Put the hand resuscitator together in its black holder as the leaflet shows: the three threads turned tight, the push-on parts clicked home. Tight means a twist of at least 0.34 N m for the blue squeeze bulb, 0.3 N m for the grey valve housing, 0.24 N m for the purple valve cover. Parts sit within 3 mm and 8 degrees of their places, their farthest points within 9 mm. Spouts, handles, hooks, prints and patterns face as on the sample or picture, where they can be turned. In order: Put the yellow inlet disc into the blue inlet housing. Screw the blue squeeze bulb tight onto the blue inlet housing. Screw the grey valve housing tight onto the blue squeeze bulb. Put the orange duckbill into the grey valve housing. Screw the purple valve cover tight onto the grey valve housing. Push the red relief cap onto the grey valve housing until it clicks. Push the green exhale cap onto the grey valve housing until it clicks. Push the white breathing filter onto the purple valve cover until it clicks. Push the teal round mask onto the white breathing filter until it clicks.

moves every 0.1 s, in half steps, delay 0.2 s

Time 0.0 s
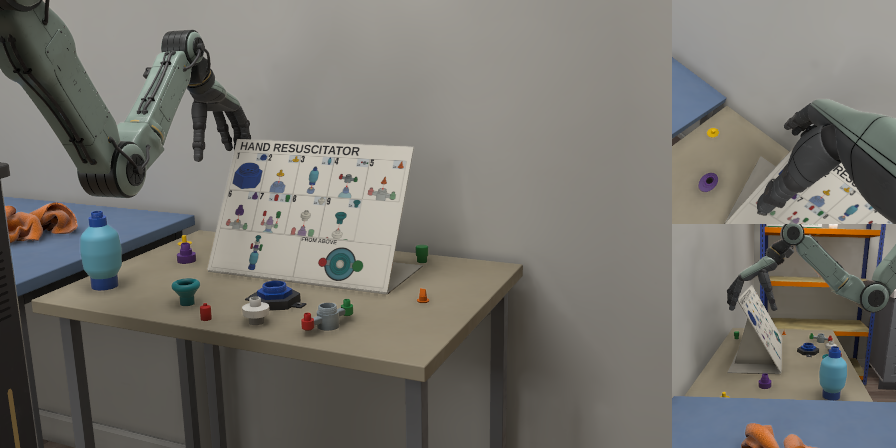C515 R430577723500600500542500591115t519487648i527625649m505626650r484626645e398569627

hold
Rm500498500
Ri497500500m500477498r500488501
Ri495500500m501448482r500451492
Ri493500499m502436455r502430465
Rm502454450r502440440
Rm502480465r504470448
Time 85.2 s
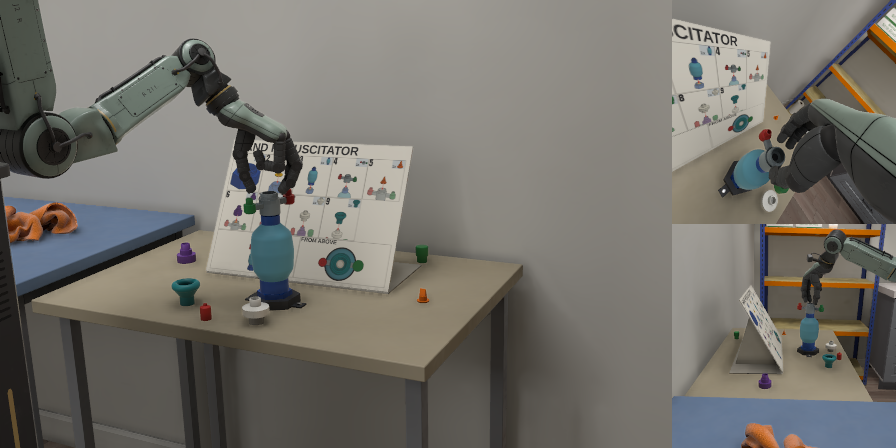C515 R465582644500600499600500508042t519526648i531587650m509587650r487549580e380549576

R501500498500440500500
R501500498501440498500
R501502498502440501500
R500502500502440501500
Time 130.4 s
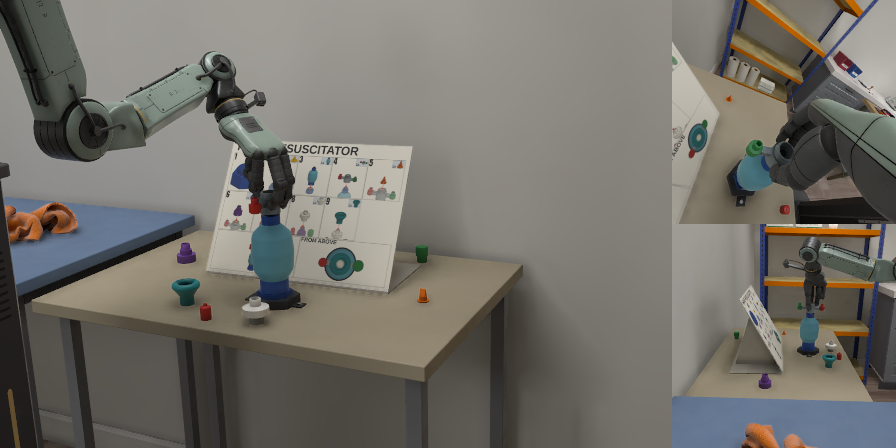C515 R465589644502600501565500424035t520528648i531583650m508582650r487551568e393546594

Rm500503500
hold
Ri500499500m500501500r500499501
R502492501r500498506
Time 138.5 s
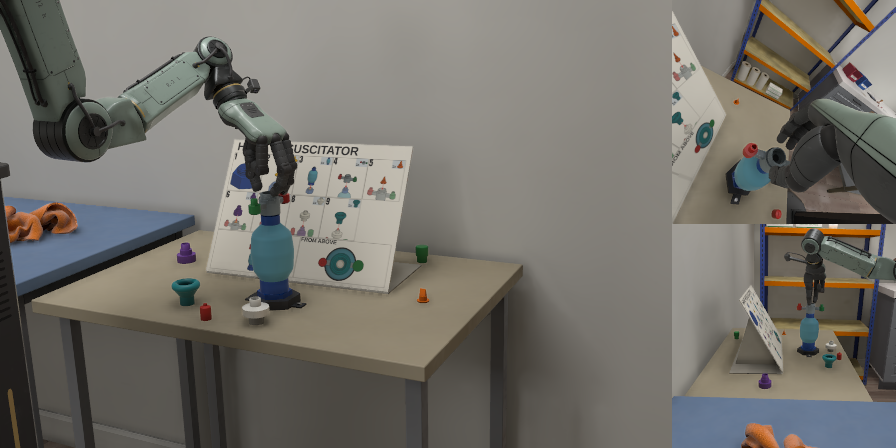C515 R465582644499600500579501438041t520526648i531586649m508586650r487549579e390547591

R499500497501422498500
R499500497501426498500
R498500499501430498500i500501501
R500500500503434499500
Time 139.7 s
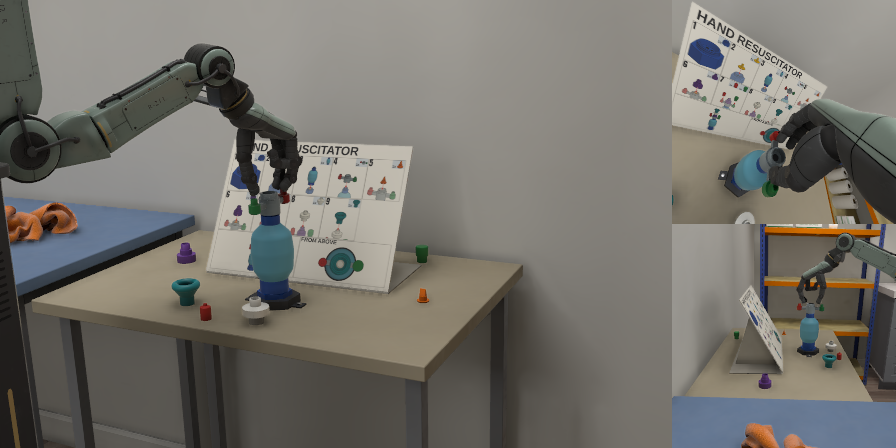C515 R465582644500600500566500575042t520526648i531587650m508587650r487549580e380549574

R503500499499432502500t500497501i500502500m500502500
R501500498499428502500t500496501i500503500m500503500
R501500498499422502500t500497500
R501500498499416502500
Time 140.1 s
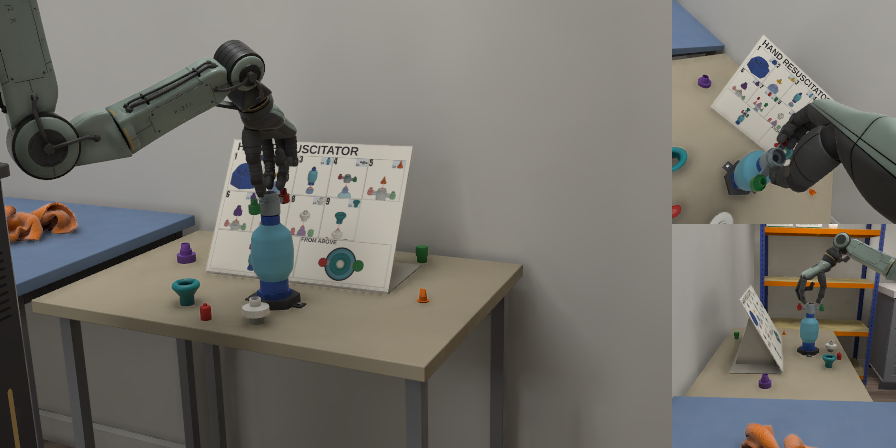C515 R465582644501600500514500599046t519524649i531589650m508589650r487549580e391548579

R502500501499412502500
R502500501499420502500
R500500500499438502500
R498508499497454501500
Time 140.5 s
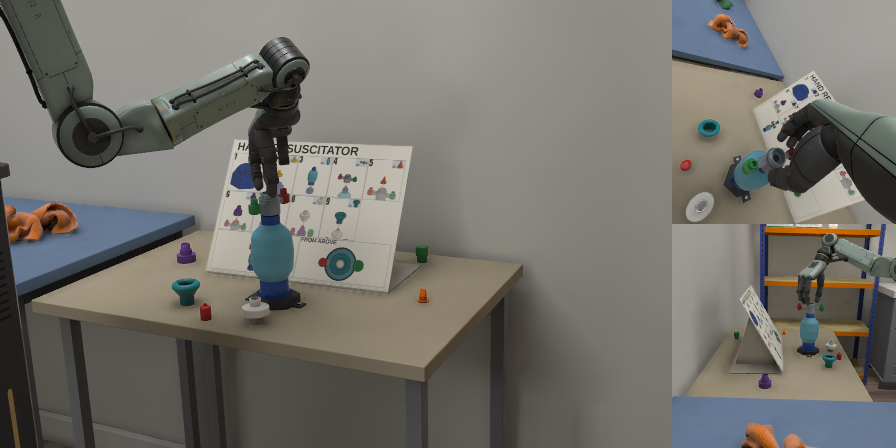C515 R466582644501600501458500591048t519522649i531590650m508590650r487549580e408544586

R499522502497466501500t500501500i500498500
R500530500499480502500t500504500i500495500m500496500
R500532500500492500500t500508500i500492500m500493500
R500524500t500510500i500490500m500490500
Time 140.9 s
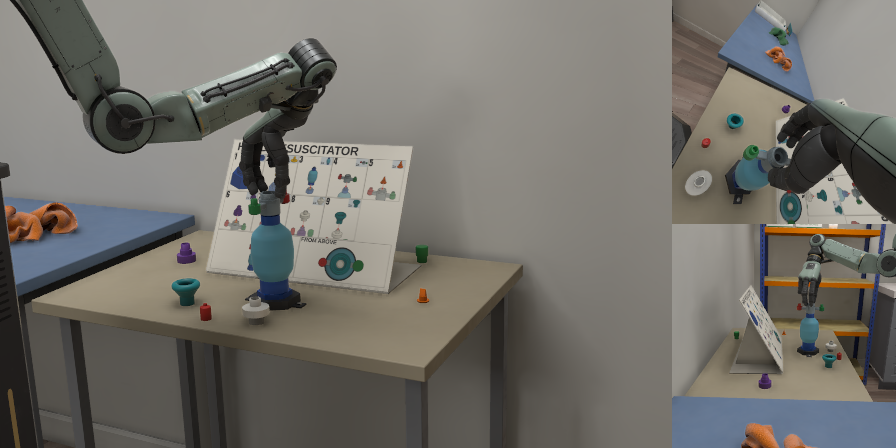C515 R466585644500600500431500573047t519523649i531589650m508590650r487549580e414541590

Rt500510500m500489500
Rt500499500i500498500m500499500
Rt501509498i499495498m500497498r500500498
Rt502520495i498490497m500493496r500500496
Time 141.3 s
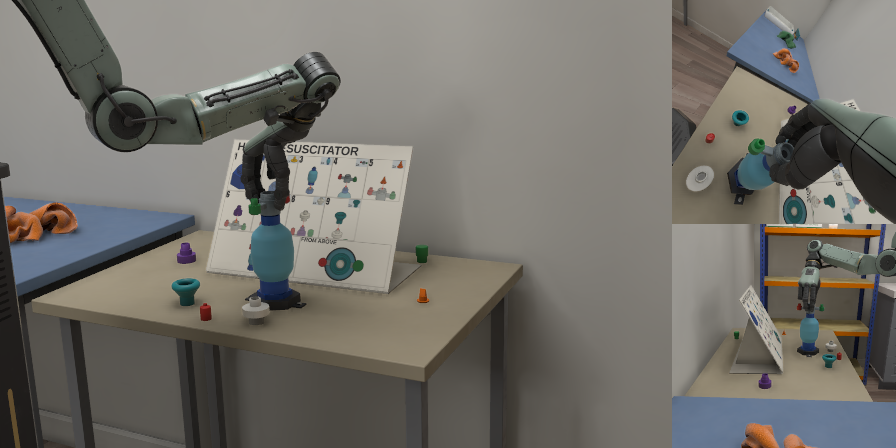C515 R466589644500600500430500571033t519529649i531581651m508582651r487549580e413541590

R502502501500512500500t502526492i498488496m500489495
R500500500500532500500m500489496r500500496
R498500499500554500500t503525493i498486496m500487496r500500497
R498500499500572500500r500500497
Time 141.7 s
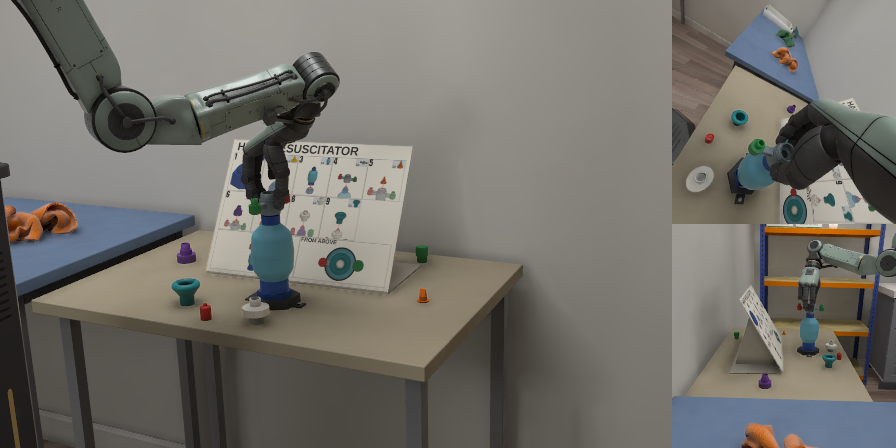C515 R466589644500600500435500576031t519531648i531581650m508582649r487549576e411542588

R498500499500582500500r500501497
R498500499501586498500
R498500499501584498500r500501497
R498500499501576498500
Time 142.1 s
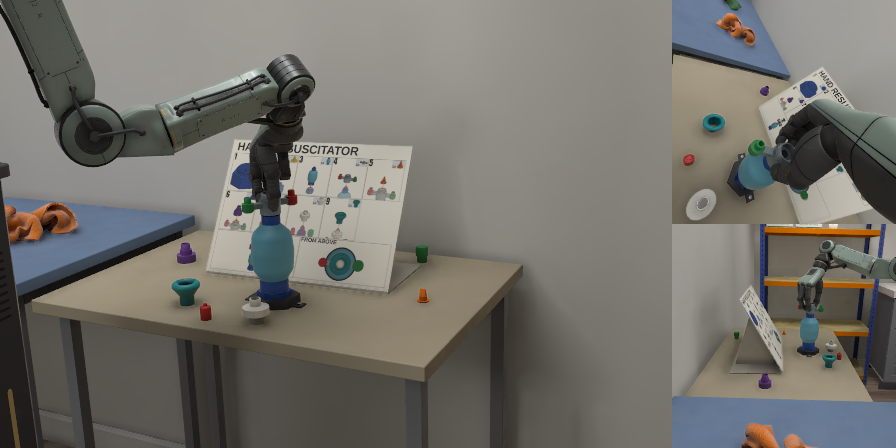C515 R466589644500600500494500600031t519531648i531580650m508582650r487550572e395547581

R499500502501570498500t504525493r500501497
R499500502498566499500
R500500500498562499500
R500500500501560498500r500501499
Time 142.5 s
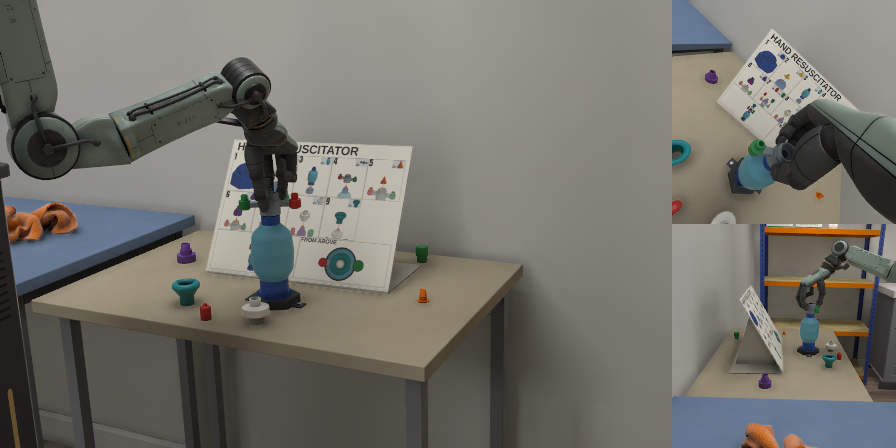C515 R465589644500600500542500591031t519531648i531580650m508582650r487550569e382549575

R498500499501558498500
R498500499498556499500
R499500502498556499500
R501500503500556500500
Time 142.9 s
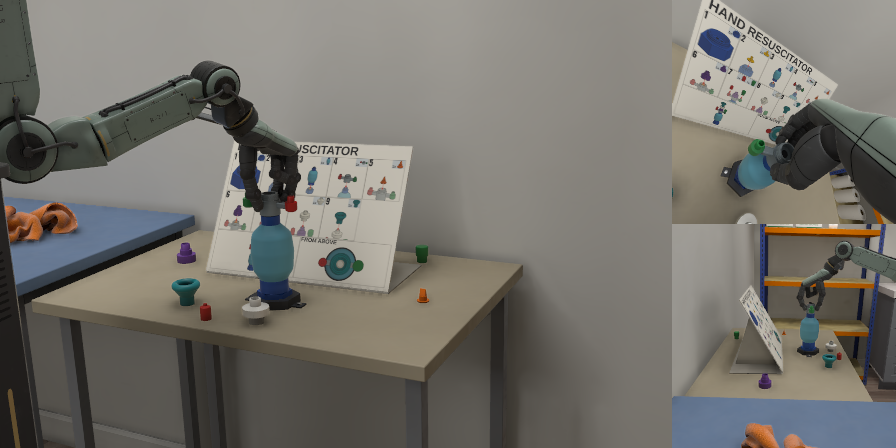C515 R465589644500600500581500559031t519531648i531580650m508582650r487552567e376549572

R499500502500558500500
R499500502500558500500
R500500500500558500500
R500500500499564502500
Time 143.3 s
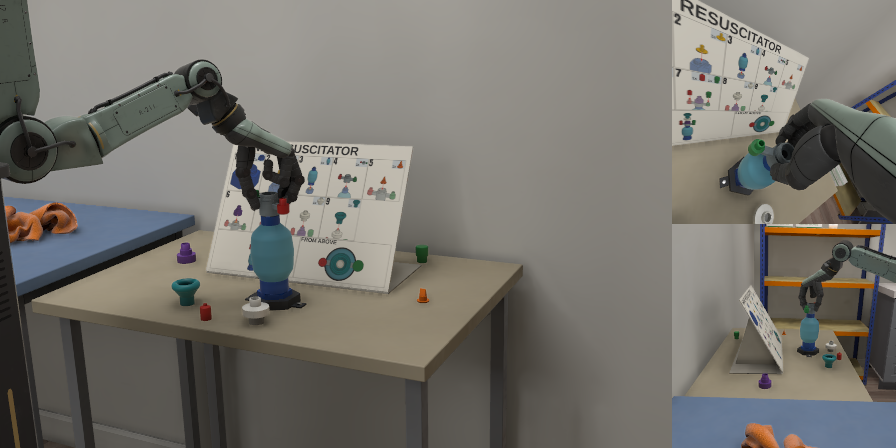C515 R465589644500600500598500519031t519531648i531580650m508582650r487552567e378549573

R501500503499570502500
R501502503500574500500
R502502501500580500500
R500500500499580502500t503518496i499490498m499491497
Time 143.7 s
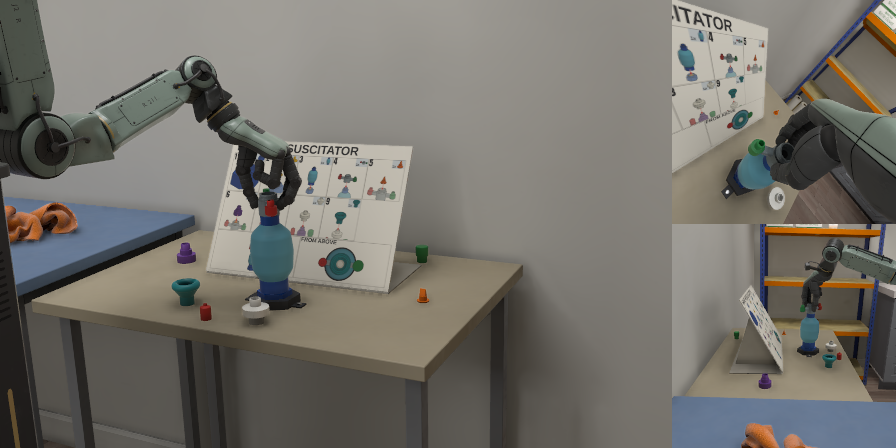C515 R465589644500600500597500474031t519531648i531580650m508582650r487552567e384548582

R499500502499566502500t501505499i500497499m500497499
R502500501499548502500t500499500i500501500m500501500
R501500498499526502500
Ri499501500m500501500
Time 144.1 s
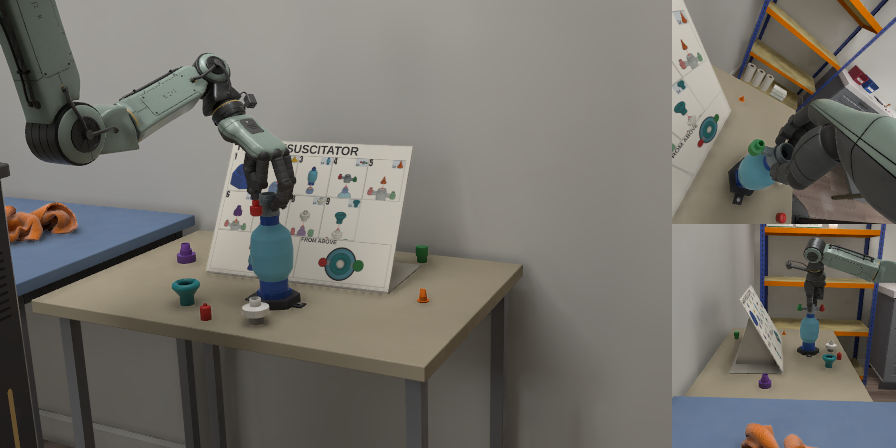C515 R465589645501600501570500428033t519529649i532581650m508582650r487552567e393546595

R498500499499500502500t500499500i500501500m500501500
Rt500497500i500503500m500503500
Rt500496500i500505500m500504500
Ri500503500m500502500
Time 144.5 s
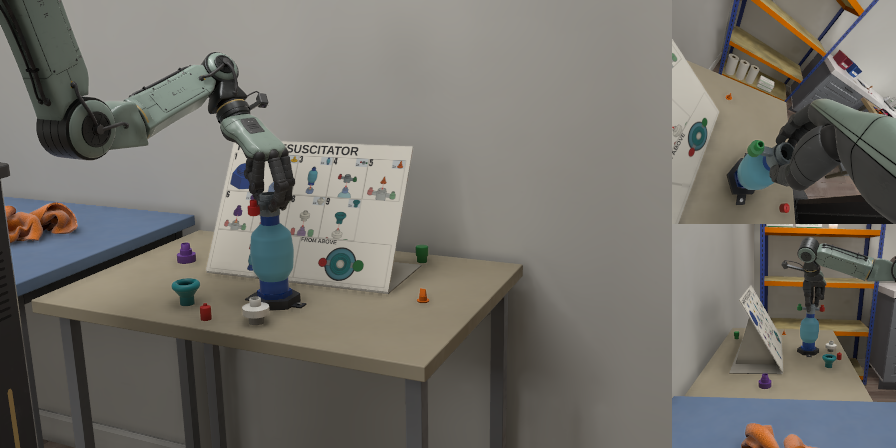C515 R465589644500600500564500424038t519527649i531583650m508585650r487552567e394545596

Rt500499500i500502500r500499503
R500496500r500499506
R500484500t501501500i499500500r500499506
R500472500500496500500r500499507
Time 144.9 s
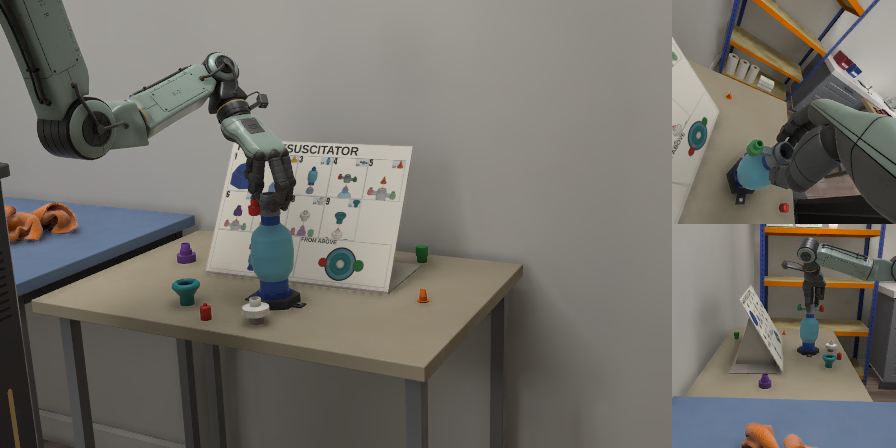C515 R465589644500600500565500424043t519525649i531587650m508587650r487551569e394545596

R500468500500486500500r500499506
R500472500500476500500r500498505
R500482500500464500500
R498494499500452500500
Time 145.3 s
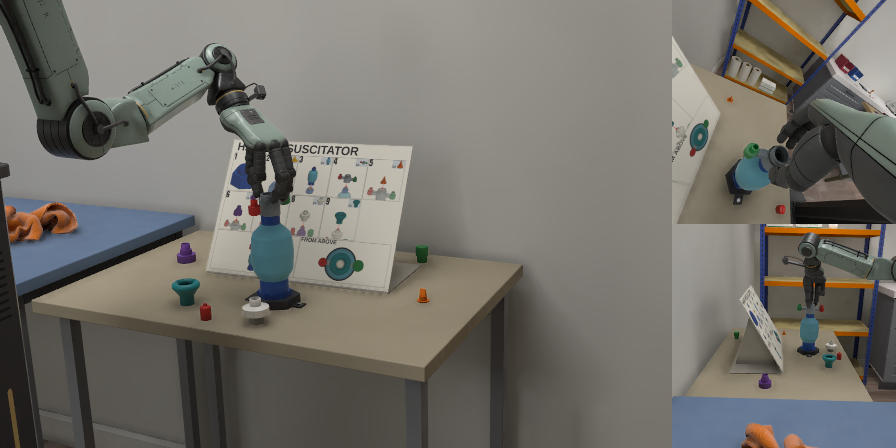C515 R465584644500600500570500429042t519525649i530587650m508587650r487549578e393546594

R498502499500436500500
R498502499500424500500
R498500499501422498500
R501498498503428499500
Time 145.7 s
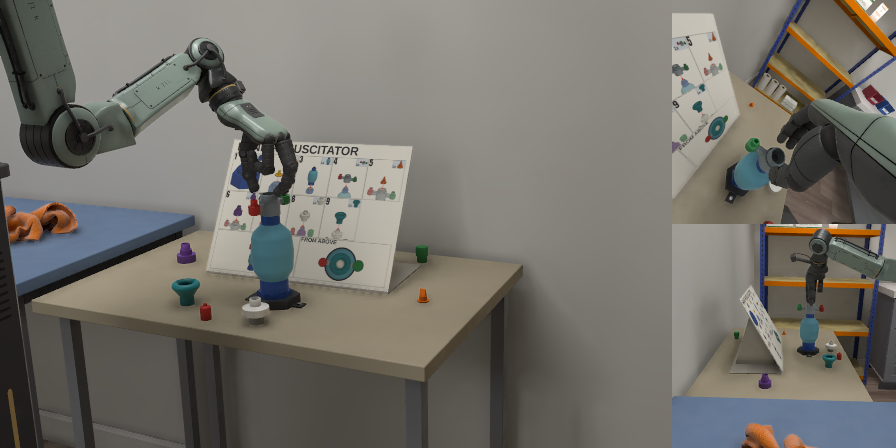C515 R465582644499600499596501471042t519525649i530587650m508587650r487548579e386548584

R500500500503432499500
R500500500501434498500
R500500500500438500500
R500500500502440501500
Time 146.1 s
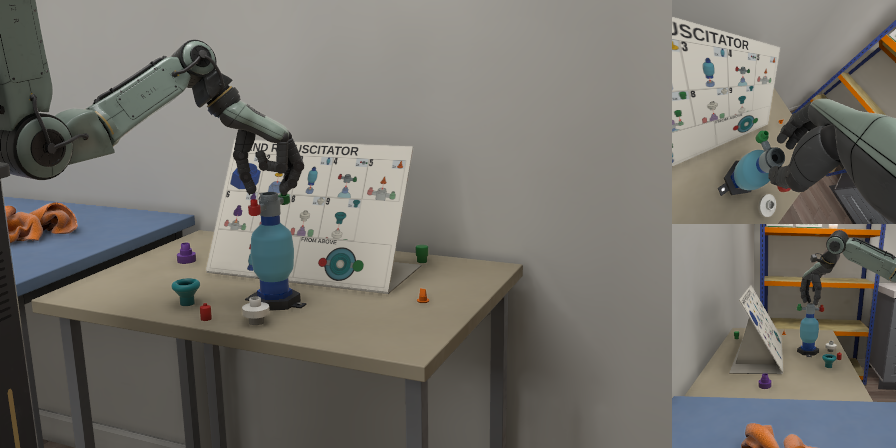C515 R465582644500600499597500524042t519525649i530587650m508587650r487548579e379549574

R501500498503440499500
R501502498503442499500
R501502498500442500500
R500500500500440500500
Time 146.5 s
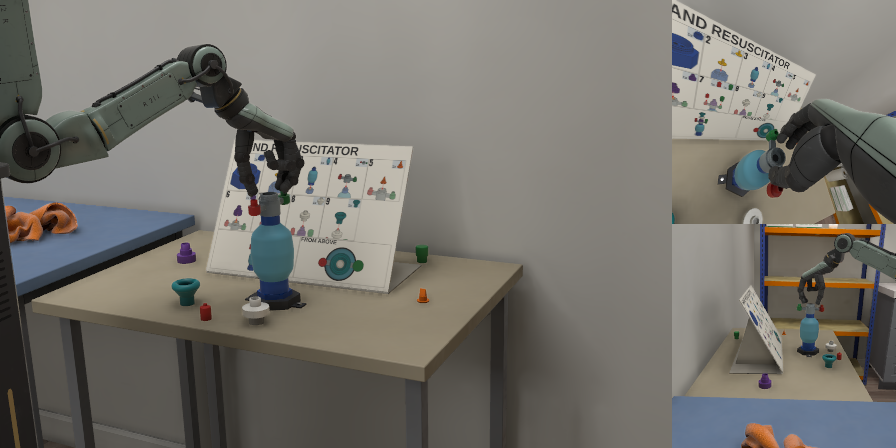C515 R465582644500600500576500565042t519525649i530587650m508587650r487548579e378549573

R500500500500438500500
R501500498499436502500
R501500498499432502500t500497500i500503500m500503500
R503500499499426502500i500504500
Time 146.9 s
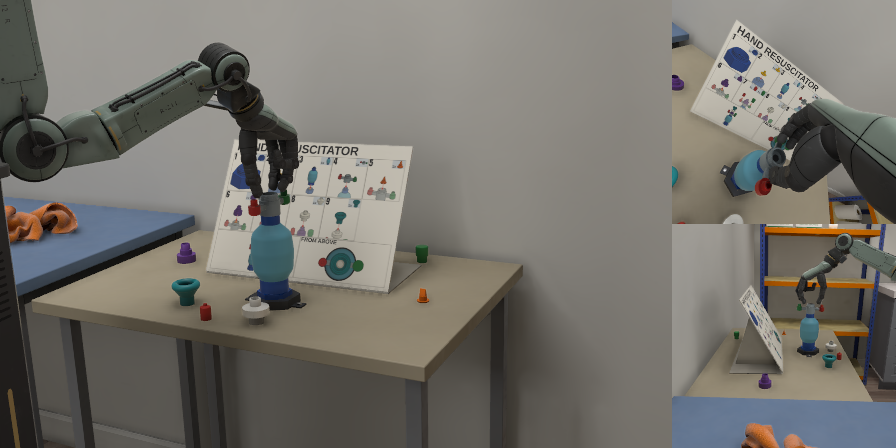C515 R465582644501600500544500590042t519525649i530587650m508587650r487548579e385549577

R503500499499422502500t500497500m500503500
R502500501499416502500
R500500500499412502500
R500500500499424502500
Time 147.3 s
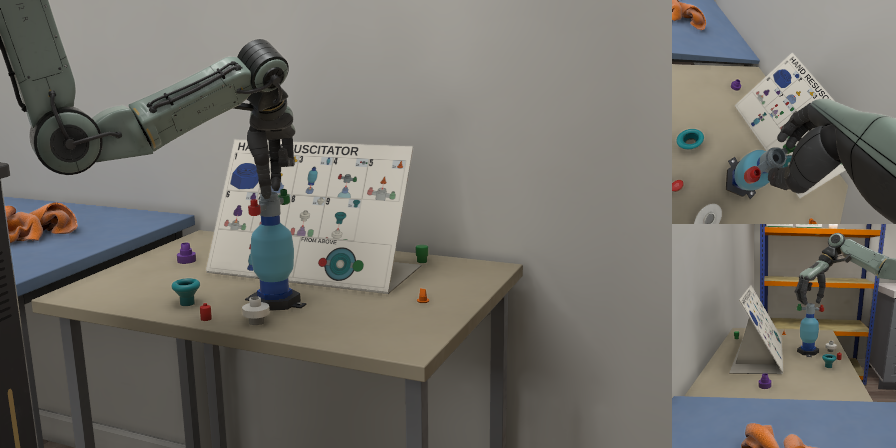C515 R466582644501600500479500598049t519522649i530590650m508590650r487548579e400546582

R500500500499440502500
R500512500499456502500
R500524500499468502500t500502500i500499500m500499500
R498532499498482499500t500505500i500495500m500495500
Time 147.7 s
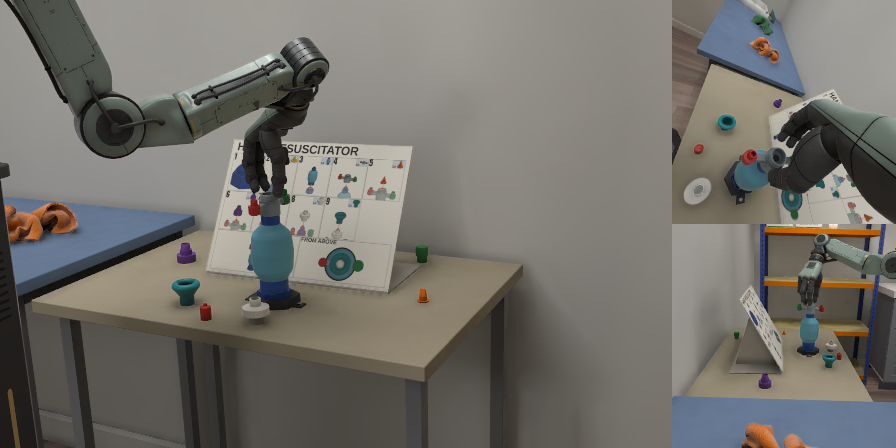C515 R466583644500600501436500577049t519522649i530590650m508590650r487548579e412542589

R500530500t500508500i500492500m500492500
R500520500t500510500i500490500m500490500
R500506500t500506500i500496500m500497500
Rt501505499i500498499m500497499r500500499
